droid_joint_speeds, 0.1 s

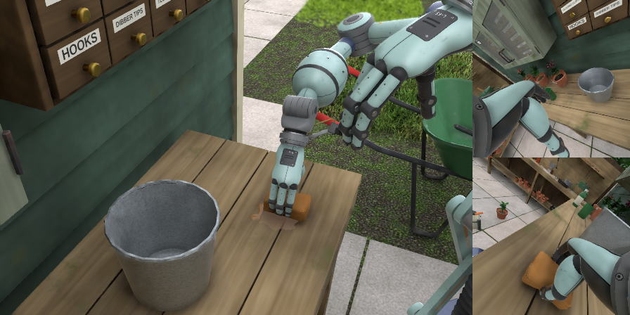R joints 38 66 -58 109 74 -44 -15, 481 -268 23, 0 -1 -100, 64 76 0, 47, tips 16 16 125, 21 77 125, 4 77 126, -13 74 122. L joints 113 26 -77 97 78 -98 68, 549 58 460, 0 0 -100, -100 0 0, 96, tips 15 12 123, 21 -106 124, 4 -106 125, -13 -107 122. Torso joints 469. Camera 884 421 750, -29 -74 -60, -93 36 0

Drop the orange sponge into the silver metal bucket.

[0.06, -0.01, 0.05, -0.29, 0.34, -0.04, -0.41, 0.66, 0.000, -0.010, 0.007, 0.000, 0.000, 0.000, 0.000, 0.000, 0.000, 0.000, 0.000, 0.000, -0.01, 0.00, 0.00, -0.02, 0.00, 0.01, -0.01, 0.00, 0.000, 0.000, 0.000, 0.000, 0.000, 0.000, 0.000, 0.000, 0.000, 0.000, 0.000, 0.000, 0.000]
